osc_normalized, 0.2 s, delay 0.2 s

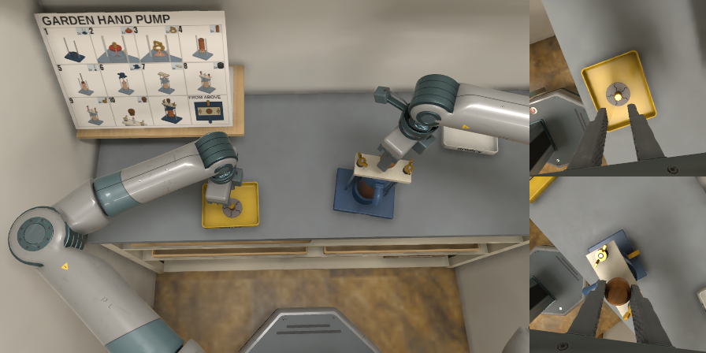R 562 -130 1062, 0 0 -100, 67 -75 0, 36. L 529 253 937, 0 0 -100, 98 -18 0, 32. Base. Camera 208 165 1916, 35 -1 -94, -2 -100 0

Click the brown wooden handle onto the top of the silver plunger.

[0.001, 0.002, 0.035, 0.000, -0.004, 0.012, 0.06, 0.002, 0.000, -0.001, 0.000, 0.000, 0.000, 0.51, 0.000, 0.000, 0.000]
